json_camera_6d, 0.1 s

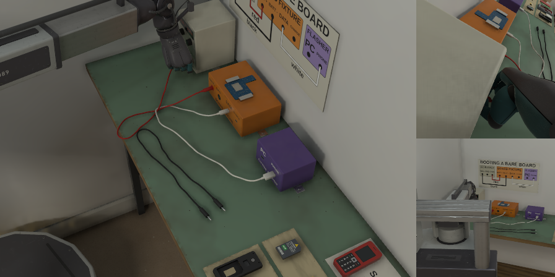R -73 -229 1686, 4 27 96, 39 88 -26, 0, tips 18 37 105, 19 55 104, 7 32 70, -8 29 64, -17 31 56. Camera 1994, -1 -66 -75
{"arm": {"position": [-0.073, -0.229, 1.686], "rotation": [0.922, -0.380, 0.071, 0.385, 0.884, -0.264], "gripper": 0.000, "thumb": [0.018, 0.037, 0.105], "index": [0.019, 0.055, 0.104], "middle": [0.007, 0.032, 0.070], "ring": [-0.008, 0.029, 0.064], "little": [-0.017, 0.031, 0.056]}}

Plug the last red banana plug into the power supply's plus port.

{"arm": {"position": [-0.071, -0.230, 1.686], "rotation": [0.919, -0.390, 0.065, 0.393, 0.882, -0.262], "gripper": 0.000, "thumb": [0.020, 0.052, 0.095], "index": [0.022, 0.042, 0.095], "middle": [0.007, 0.032, 0.070], "ring": [-0.009, 0.029, 0.064], "little": [-0.017, 0.031, 0.057]}}
